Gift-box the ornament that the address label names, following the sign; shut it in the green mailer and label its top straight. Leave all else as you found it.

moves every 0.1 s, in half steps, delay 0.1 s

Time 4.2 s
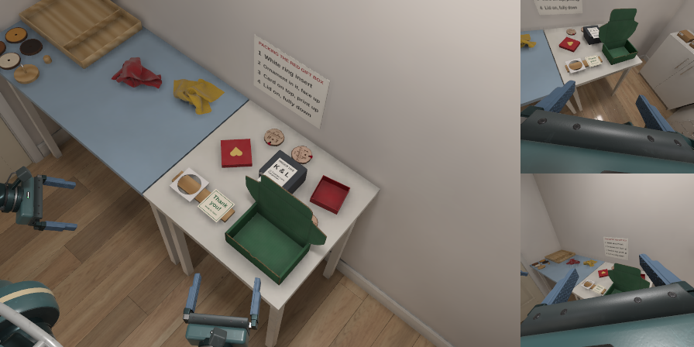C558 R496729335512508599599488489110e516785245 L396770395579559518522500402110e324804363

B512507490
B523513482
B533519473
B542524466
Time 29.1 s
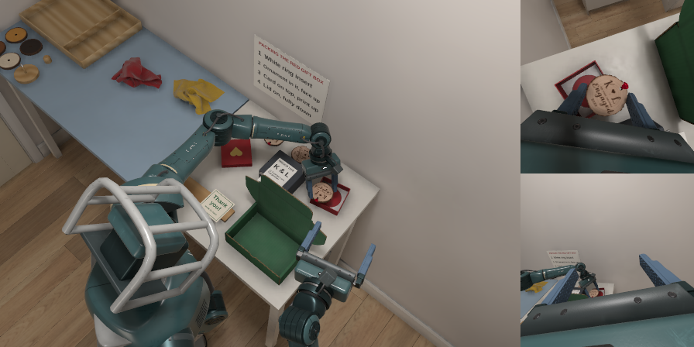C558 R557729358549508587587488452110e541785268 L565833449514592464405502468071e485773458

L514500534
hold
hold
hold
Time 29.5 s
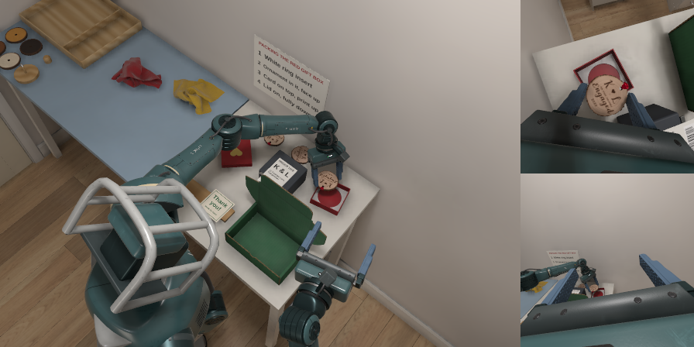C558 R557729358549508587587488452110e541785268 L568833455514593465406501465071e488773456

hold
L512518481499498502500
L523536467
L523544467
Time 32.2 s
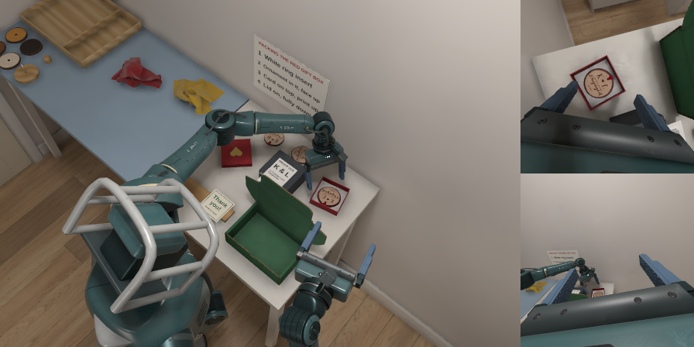C558 R557729358549508587587488453110e541785268 L563828452515592465407501463102e484772460

L399460526498498499500e390472547
L395470525497496498500
L393478523497496498500
L391484519497494498500
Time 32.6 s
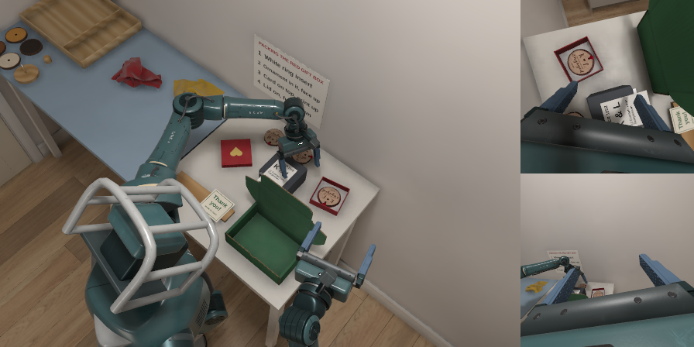C558 R557729358549508587587488452110e541785268 L542820456518591464408502460102e461766470

L391492517498494499500
L387500511497492500500
L391508507496490499500
L390516501496488499500
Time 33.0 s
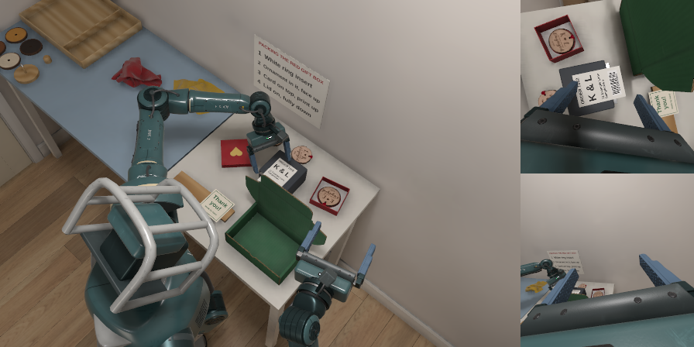C558 R557729358549508587587488453110e541785268 L519819459521591463411503455102e437763472

L392522495496486499500
L396530487496484499500e396472465
L401536481496480499500e399474457
L404540471494476498500
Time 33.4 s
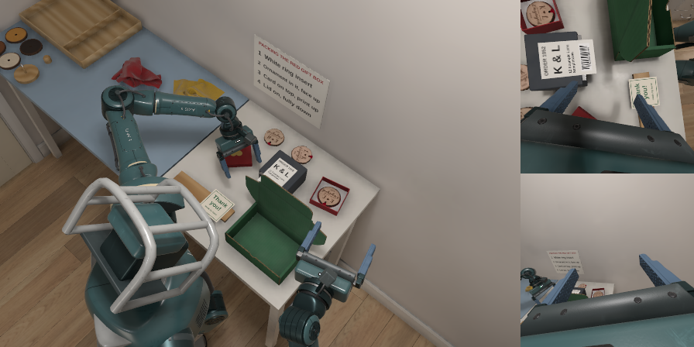C558 R557729358549508587587488452110e541785268 L495825457528589463417503444102e409755464

L406544465493474499500
L408546462494474501500
L415542459494476501500e433474446
L430532466496480499500
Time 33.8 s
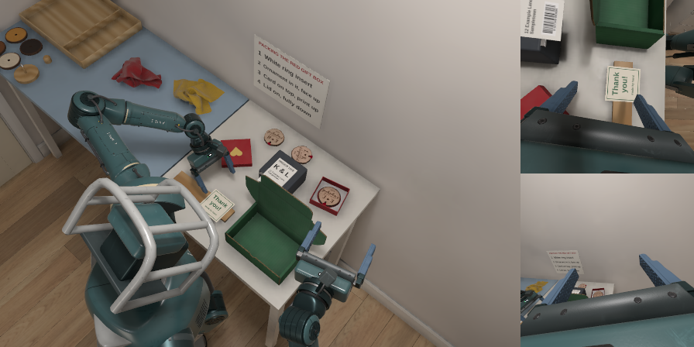C558 R557729358549508587587488452110e541785268 L476834448535587466429501429102e393749453

L448522475497484500500
L470514487499490502500
hold
hold
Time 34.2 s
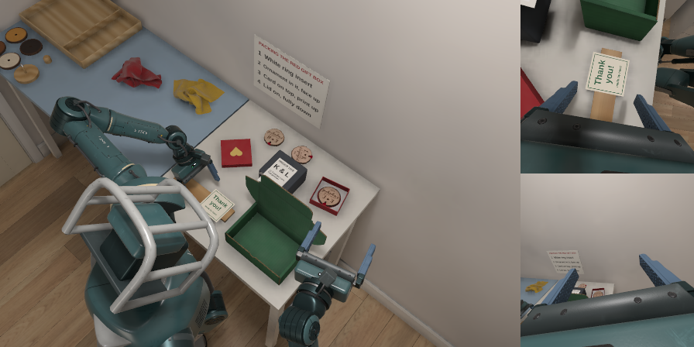C558 R557729358549508587587488452110e541785268 L468837445538587468435500424102e388747448

hold
hold
L514520488
L526538480
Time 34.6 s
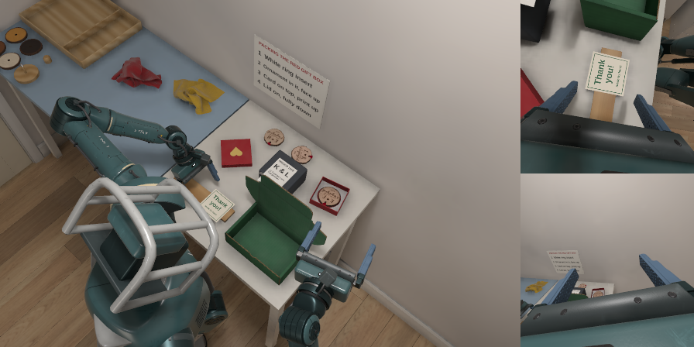C558 R557729358549508587587488452110e541785268 L469837445538587468435500424102e388747448

L525542481498500499500
L512532491
L504528498
L503526500
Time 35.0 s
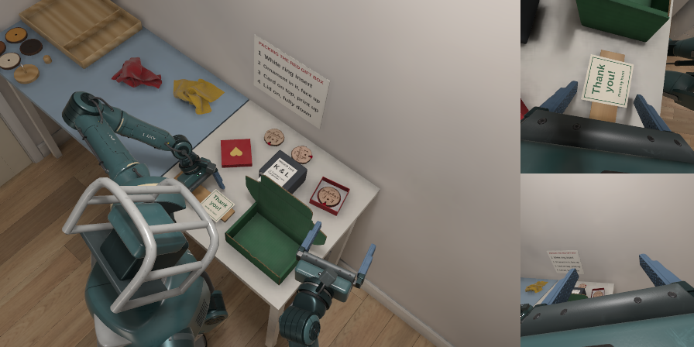C558 R557729358549508587587488452110e541785268 L473845442538586467435500424102e395749454

L500516500
hold
hold
L500500500500500500497
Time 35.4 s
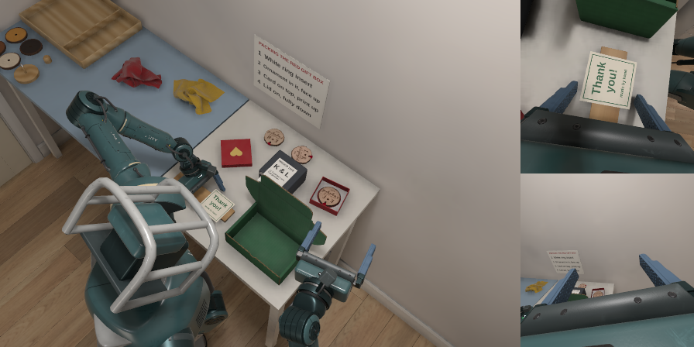C558 R557729358549508587587488452110e541785268 L473848442538586467435500424102e397750456

hold
L502500501500500500497
hold
L500500500500500500497
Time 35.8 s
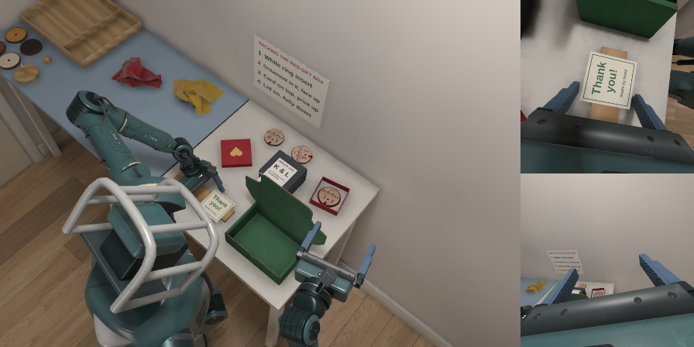C558 R557729358549508587587488452110e541785268 L473848442538586467435500424096e397750456

hold
L500500500500500500497
L500500500
L500500500500500500497
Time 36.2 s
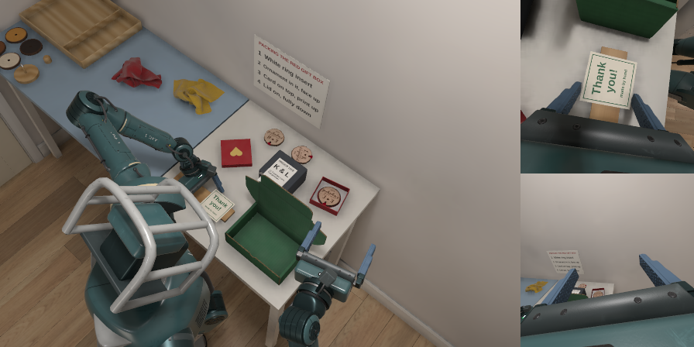C558 R557729358549508587587488452110e541785268 L473848442538586467435500424090e397750456

hold
L500500500500500500497
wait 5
L500484500
L500464503e479494481
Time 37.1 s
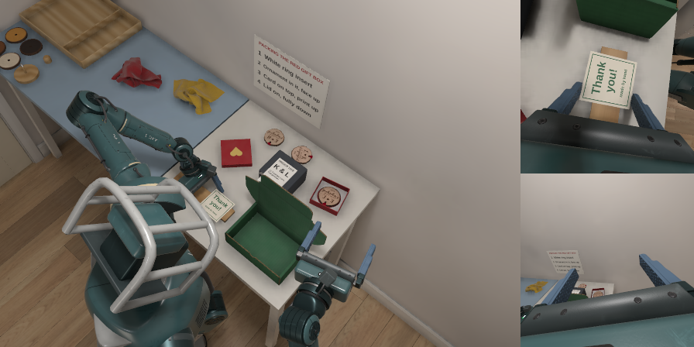C558 R557729358549508587587488452110e541785268 L473848442538586467435500424088e397750456

L501446516502498501500e468488473
L507436533503496502500e476490476
L517434559506494502500
L531436577506494502500
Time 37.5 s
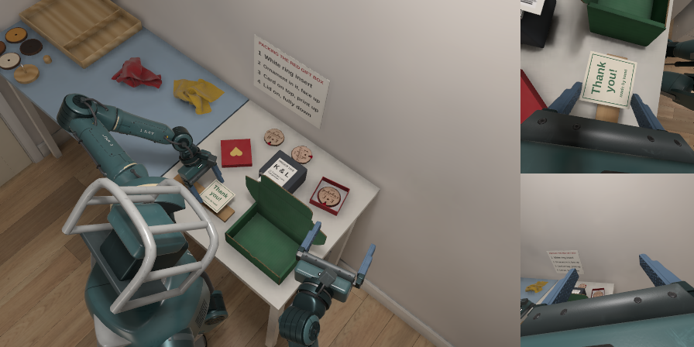C558 R557729358549508587587487452110e541785268 L474836446538587469437500423088e392748451

L548442585506492502500
L561450581506492505500
L578458569506492505500
L591464553506492505500
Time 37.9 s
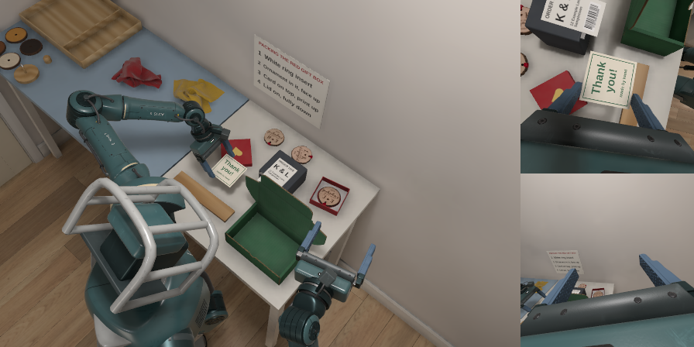C558 R557729358549508587587488452110e541785268 L486823465537590476441502419088e399749457

L603470534506492505500
L607476515506492505500
L612484499505492506500
L611492487505492506500
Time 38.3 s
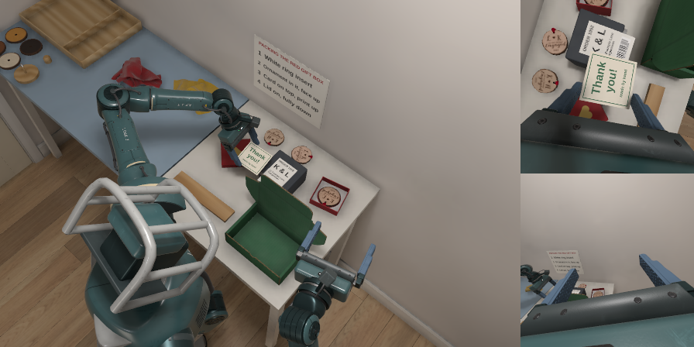C558 R557729358549508587587488452110e541785268 L505818470535592481445503416088e412754465

L610498479504494505500
L608504472504494505500
L607508467502494507500e615536511
L605514465502494507500
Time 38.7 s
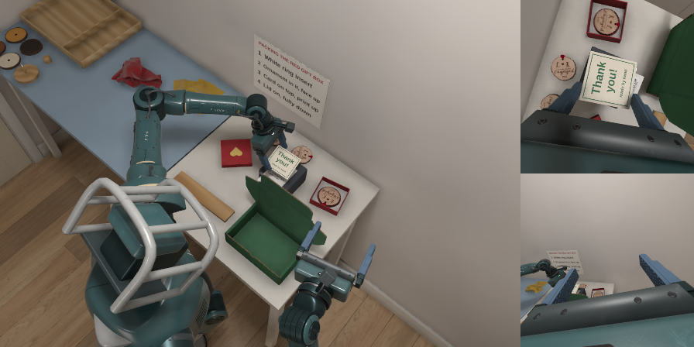C558 R557729358549508587587488452110e541785268 L528819465531594484449502414088e434763472

L606520468502494507500
L599528470502494507500
L584526477501496506500
L562522485501498506500
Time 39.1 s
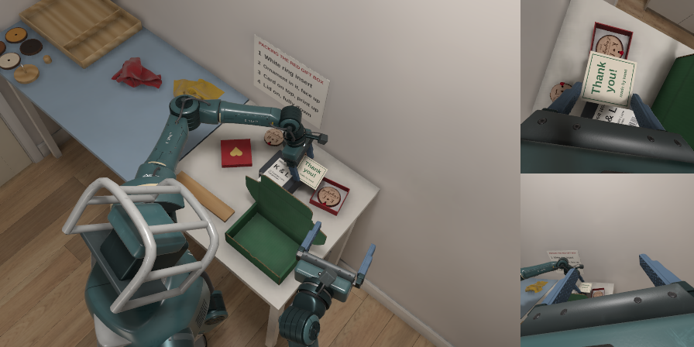C558 R557729358549508587587488452110e541785268 L550823459526596487452501412088e459769470

L533514493
hold
L499500502
hold
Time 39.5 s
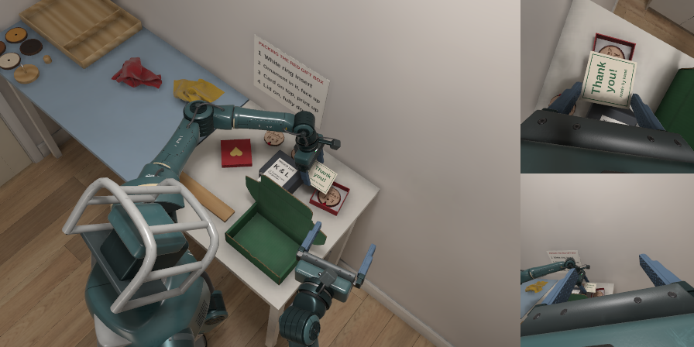C558 R557729358549508587587487452110e541785268 L556825458524596487453500412088e468771467

hold
L521510489500500497500
L541522476
L550538468498498499500
